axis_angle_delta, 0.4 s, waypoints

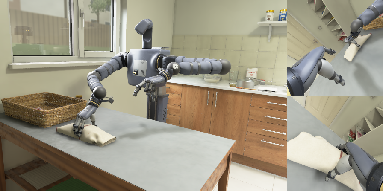R 647 102 30, 4 1 -100, 99 11 4, 96, tips 15 -13 123, 21 103 125, 4 100 125, -13 99 121, -28 96 106. L 432 310 222, 32 -12 -94, -88 33 -34, 96, tips 15 12 123, 24 -104 125, 6 -106 125, -10 -40 66, -22 -39 60. Base. Camera 1299 1011 463, -76 -62 -21, -64 77 4

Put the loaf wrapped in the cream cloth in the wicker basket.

right position: 0.0 -0.1 0.4; rotation: -0.73 -0.54 -0.42 0.1; gripper: 8.2; thumb: 0.0 1.0 0.4; index: 0.0 -0.4 0.1; middle: 0.1 -0.4 0.0; ring: 0.1 -0.2 0.0; little: 0.0 -0.1 0.0
left position: 0.1 0.0 0.0; thumb: 0.0 0.0 0.0; index: 0.0 -0.2 0.0; middle: 0.0 0.0 0.0; little: 0.1 0.0 -0.1
base: 0.0 0.0 0.0
